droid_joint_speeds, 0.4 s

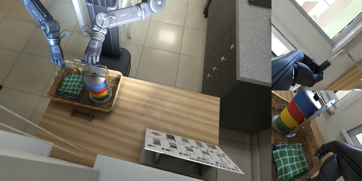R joints 17 26 -57 94 -1 -47 28, 464 -65 171, 19 -12 -97, 83 55 9, 56, tips 12 5 104, 20 73 105, 5 74 105, -8 34 55, -18 33 50. L joints 14 37 -41 116 -19 -56 62, 537 163 346, 51 0 -86, -86 0 -51, 0, tips 14 -36 103, 19 -43 104, 5 -37 103, -8 -36 47, -19 -35 43. Torso joints 942. Base. Camera 945 436 1069, -42 -5 -91, -21 98 4

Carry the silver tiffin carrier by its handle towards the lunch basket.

[0.00, 0.00, 0.00, -0.01, 0.00, 0.00, 0.00, 0.30, 0.000, 0.000, 0.000, 0.000, 0.000, 0.000, 0.000, 0.000, 0.000, 0.000, 0.000, 0.000, 0.000, 0.000, 0.000, 0.21, -0.06, -0.03, -0.20, 0.32, -0.05, -0.16, 1.00, -0.001, 0.015, 0.006, 0.002, -0.006, 0.002, 0.001, -0.009, 0.002, 0.000, 0.000, 0.000, 0.000, 0.000, 0.000, 0.000, 0.000, 0.000, 0.000]
